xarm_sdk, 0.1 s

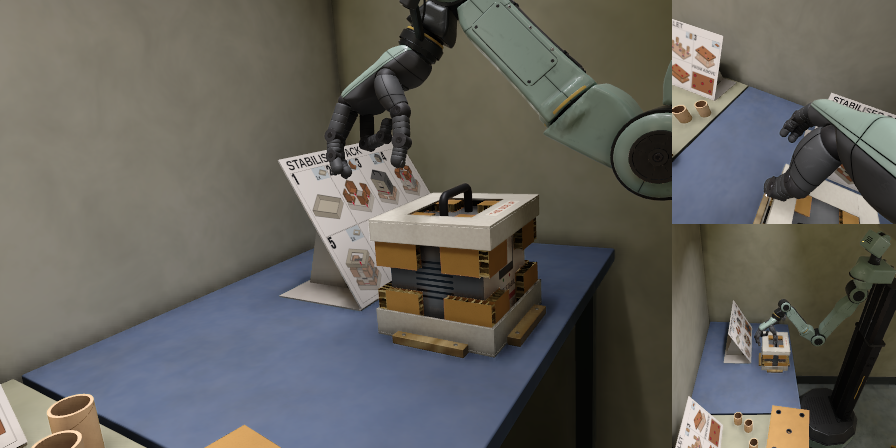R 602 25 276, -7 37 -93, 99 -9 -11, 76, tips 19 8 149, 30 104 150, 8 104 150, -13 49 80. Base. Camera 249 681 354, 53 -82 -22, -85 -52 -10
arm.set_servo_cartesian([602.5, 25.3, 276.2, -173.1, -21.0, 82.5])
arm.set_gripper_position(564)
arm.move_thumb(19.3, 8.5, 148.5)
arm.move_index(30.4, 103.6, 150.1)
arm.move_middle(8.4, 104.4, 150.2)
arm.move_ring(-13.4, 48.7, 79.7)
base.move(0.0, 0.0, 0.0)

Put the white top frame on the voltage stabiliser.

arm.set_servo_cartesian([603.4, 28.7, 277.8, -173.1, -21.2, 82.6])
arm.set_gripper_position(569)
arm.move_thumb(19.3, 8.2, 148.5)
arm.move_index(30.4, 103.8, 150.1)
arm.move_middle(8.3, 104.6, 150.3)
arm.move_ring(-13.4, 48.2, 79.1)
